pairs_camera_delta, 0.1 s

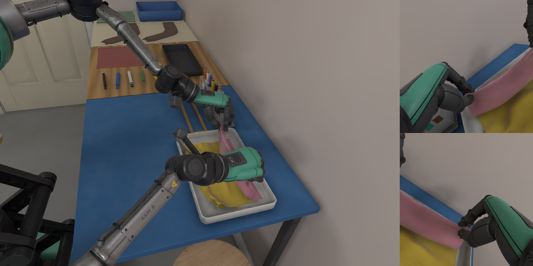R 125 100 636, 36 52 77, 85 -53 -4, 0, tips 16 32 124, 23 45 124, 7 46 124, -10 43 56, -22 42 51. L 76 -20 776, 34 76 55, -94 30 17, 0, tips 15 -35 124, 23 -47 125, 6 -48 124, -10 -43 56, -22 -42 51. Base. Camera 1349, 5 -76 -64

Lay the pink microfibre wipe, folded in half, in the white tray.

R: position x=-22 y=+25 z=+12 rotation rx=+0.0 ry=-0.1 rz=+0.1 thumb thumb_x=+1 thumb_y=+12 thumb_z=-3 index index_x=-2 index_y=-5 index_z=-2 middle middle_x=-1 middle_y=-4 middle_z=-3 ring ring_x=+0 ring_y=+0 ring_z=+0 little little_x=+0 little_y=+0 little_z=+0 | L: position x=-23 y=+24 z=+13 rotation rx=+0.0 ry=+0.0 rz=+0.1 thumb thumb_x=+1 thumb_y=-12 thumb_z=-4 index index_x=-2 index_y=+5 index_z=-1 middle middle_x=+0 middle_y=+4 middle_z=-2 ring ring_x=-1 ring_y=+0 ring_z=+0 little little_x=+0 little_y=+0 little_z=+0 | base forward=+0 left=+0 turn_left=+0.0
